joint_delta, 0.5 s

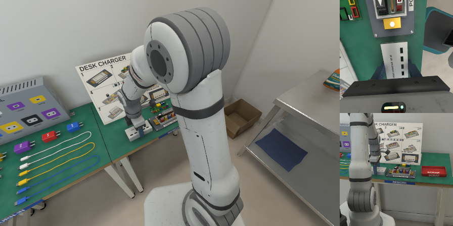R joints -31 18 121 0 40 -82, 428 225 818, 0 0 -100, -92 -40 0, 57. Torso joints 360. Camera 2 138 1390, 66 -11 -74, -16 -99 0

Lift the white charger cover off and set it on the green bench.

R500503501500495500512
